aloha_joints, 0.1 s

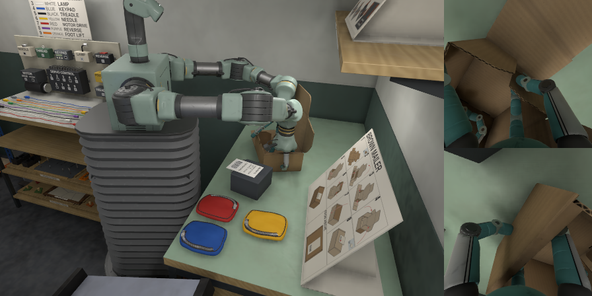R joints 96 15 -115 80 -102 79 127, 553 -67 21, 0 3 -100, -3 100 3, 6, tips 0 -16 133, 6 5 127, -7 5 127. L joints 85 23 -91 76 -124 107 94, 562 119 48, -8 -1 -100, 26 96 -3, 69, tips 0 5 145, 100 -54 126, -4 -8 146. Torso joints 309. Base. Camera 304 -1027 645, 1 87 -49, 100 -1 1
[1.489, 0.396, -1.585, 1.329, -2.162, 1.868, 1.641, 0.49, 0.000, 0.005, 0.145, 0.100, -0.054, 0.126, -0.004, -0.008, 0.146, 1.667, 0.267, -1.999, 1.391, -1.775, 1.381, 2.209, 0.04, 0.000, -0.016, 0.133, 0.006, 0.005, 0.127, -0.007, 0.005, 0.127, 0.309, 0.000, 0.000, 0.000]

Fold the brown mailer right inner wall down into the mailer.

[1.484, 0.390, -1.588, 1.337, -2.178, 1.859, 1.665, 0.47, 0.000, -0.009, 0.136, 0.096, -0.054, 0.128, 0.004, 0.003, 0.140, 1.663, 0.270, -1.998, 1.392, -1.775, 1.375, 2.209, 0.00, 0.000, 0.002, 0.117, -0.008, -0.004, 0.114, 0.008, -0.005, 0.114, 0.309, 0.000, 0.000, 0.000]
